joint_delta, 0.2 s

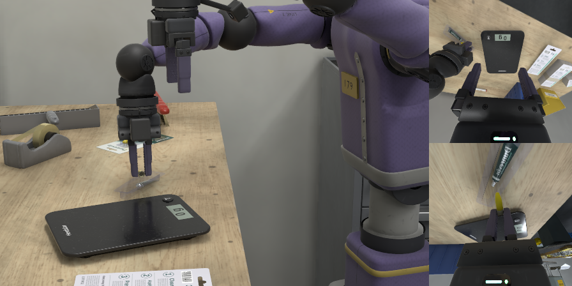R joints 101 -3 -127 34 -48 71 123, 483 -8 53, 1 14 -99, -100 7 0, 11. L joints 124 20 -109 60 118 -97 38, 440 107 225, 0 0 -100, 0 100 0, 68. Torso joints 377. Camera 654 1112 427, -25 -93 -28, -97 26 -1

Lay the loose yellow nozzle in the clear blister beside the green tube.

R484494494453512476644499
